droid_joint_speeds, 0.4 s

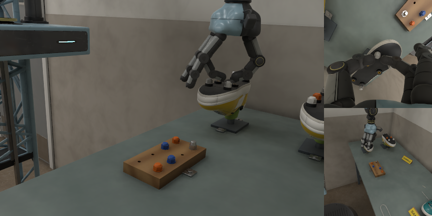R joints -62 38 -43 112 37 44 142, 592 295 960, 1 1 -100, -82 -58 -1, 12, tips 0 -20 159, 30 96 176, 0 16 161, -30 104 173. Torso joints 525. Camera 819 -349 1083, -52 80 -30, 83 55 6

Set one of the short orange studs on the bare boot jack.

[0.07, -0.09, -0.09, 0.16, -0.03, -0.04, -0.02, 0.84, 0.000, -0.008, -0.002, 0.000, 0.044, -0.030, 0.000, 0.011, -0.002, 0.000, 0.031, -0.026, 0.000]
